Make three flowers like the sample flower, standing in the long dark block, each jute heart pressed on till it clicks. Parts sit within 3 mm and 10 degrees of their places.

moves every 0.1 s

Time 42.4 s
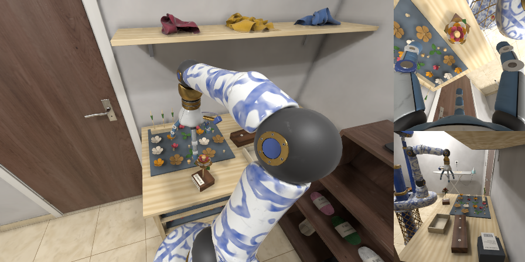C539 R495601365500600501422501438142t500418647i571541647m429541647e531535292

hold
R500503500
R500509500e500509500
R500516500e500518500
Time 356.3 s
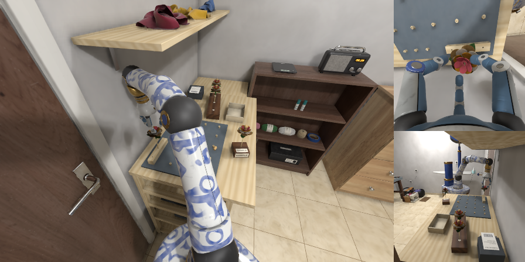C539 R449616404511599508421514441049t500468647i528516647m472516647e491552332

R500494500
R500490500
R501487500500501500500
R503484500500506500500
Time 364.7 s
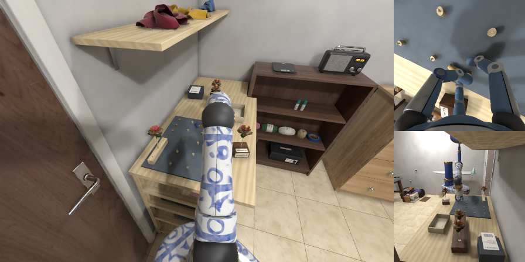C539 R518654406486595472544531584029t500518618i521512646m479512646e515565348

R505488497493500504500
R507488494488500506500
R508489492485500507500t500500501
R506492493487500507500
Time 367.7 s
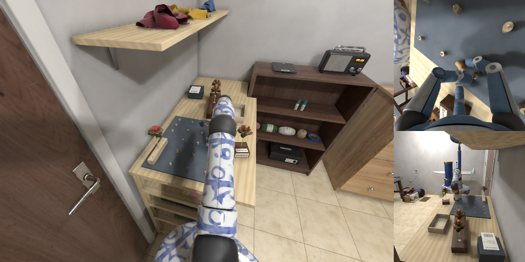C539 R520655403476582448535557574026t500518621i519511647m481511647e521583357

Rt500499503i498498500m502498500
Ri498498500m502498500
Rt500501498i497499500m503499500
Rt500501498i497499500m503499500
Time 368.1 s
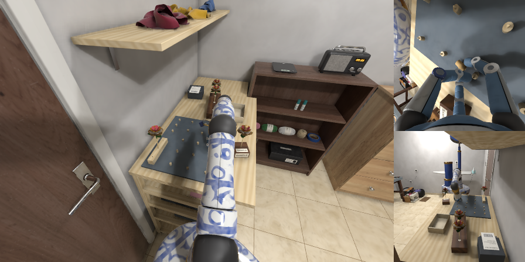C539 R520655403476582448535557574021t500517624i517509648m483509648e521583357

Ri497499500m503499500
Rt500500499i497498500m502498500
Rt500499500m502498500
Ri497499500
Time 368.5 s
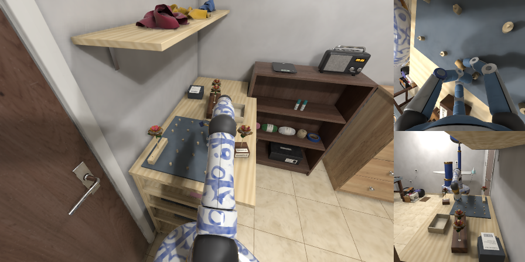C539 R520655403476582448535557574020t500518622i515508648m484508648e521583357

Rt500499500i496499500m503499500
Rm504500499
R500499500t500500499
R500498500t500501498
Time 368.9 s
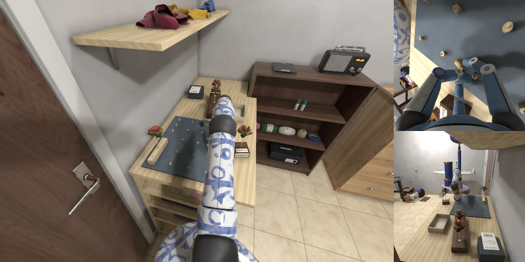C539 R520655403476582448535557574018t500517622i514508649m485508649e521583357

R500495500
R500492500
R500489499
R500487500501500500500
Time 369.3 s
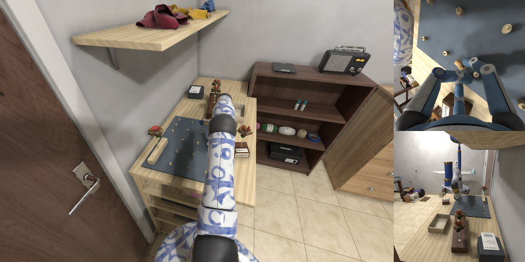C539 R520651403476582448535557574019t500518620i515508650m485508649e521581357

R499488504506499499500
R497492507511498497500
R496495507515498495500
R496497507517498494500
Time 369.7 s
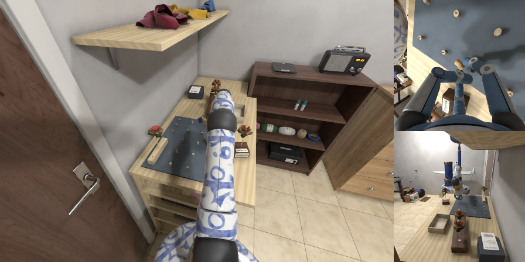C539 R519648406480589460536545582019t500518620i515508650m485508649e518572352

R497498506518498494500
R497498507519498494500
R497498507519498494500
R496499506519498494500
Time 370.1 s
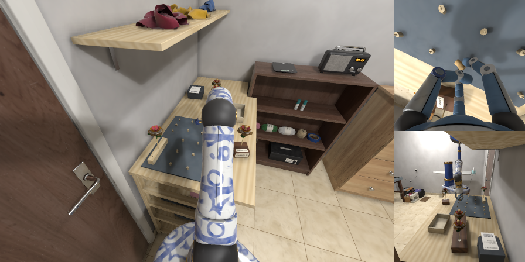C539 R518648410489598485536518591019t500518620i515508650m485508649e514559342

R496500506518498493500
R497500507518498493500
R496500507519498493500
R496501507519498493500
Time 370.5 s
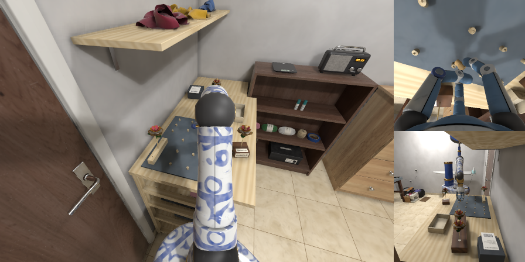C539 R517648413500599512534489593019t500518620i515508650m485508649e509549332

R496501507518498493500
R497502507518498493500
R497502507518498492500
R497503507518498492500
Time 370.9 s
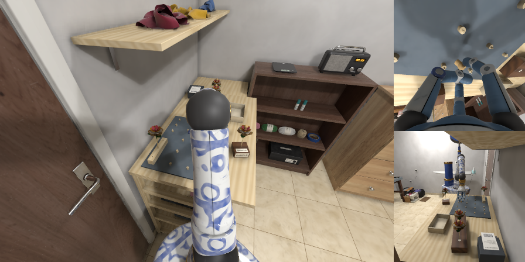C539 R516649417510592538529461588019t500518620i515508650m485508649e504545325

R496504507518498492500
R496505506518499492500
R496506506517499492500
R496506506517498492500
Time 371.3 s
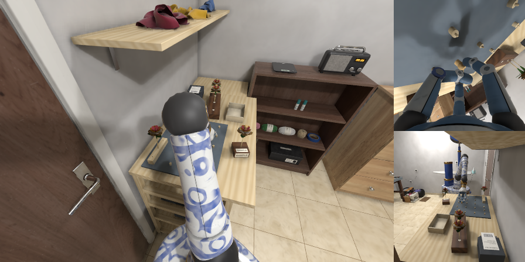C539 R515651420518578560521437575019t500518620i515508650m485508649e491546323

R498505504513499494500
R499503503509500496500
R501503502
R500503501
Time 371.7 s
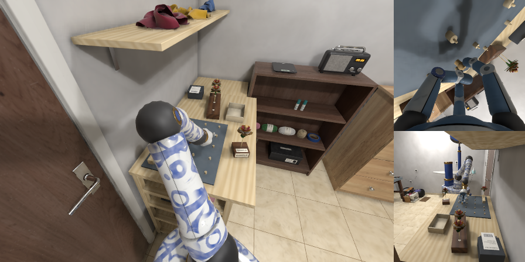C539 R514652422522568570515427566019t500518620i515508650m485508649e479551324

R500502500501500499500
hold
hold
hold
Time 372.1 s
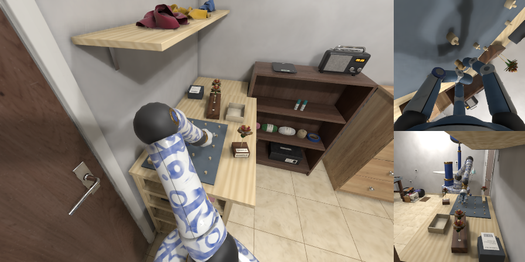C539 R514653422523567571515426565019t500518620i515508650m485508649e477552325

R501501500500500504500
R501503500501500508500
R502504500502500508500
R500503500501500507500
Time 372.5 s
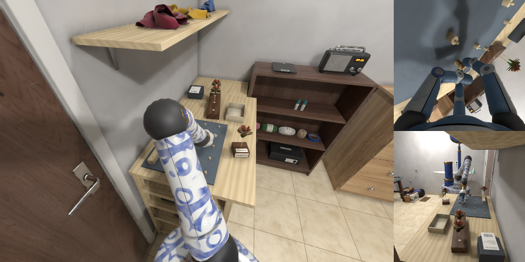C539 R514654422517567572521426564019t500518620i515508650m485508649e483550326

R500503500
R501502500
hold
R500500500
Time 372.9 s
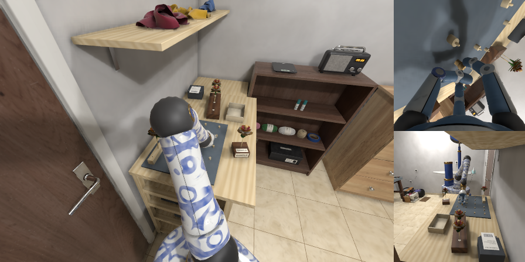C539 R514655422515568572524427564019t500518620i515508650m485508649e486550327

hold
hold
Rt500499504i503501500m497501500
hold
Rt500500501i502502500m497502500
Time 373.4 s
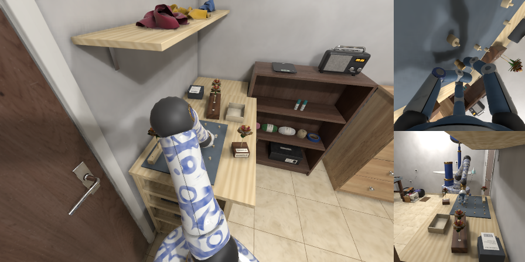C539 R514655422515568572524427564021t500517623i517508650m483509649e486550327

Ri502502500m498502500
Ri502502500m498502500
Ri502502500m498502500
Rt500500499i502502499m498502499
Ri502502499m497501499
Ri503502499m497501499
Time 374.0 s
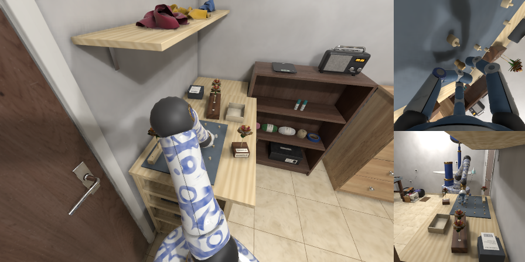C539 R514655422515568572524427564027t500518621i520511649m479512648e486550327

Rt500500499
Ri503501499m498502499
Ri503501499m499501499
Rt500500501i503501499
R500498500t500500502i501501499
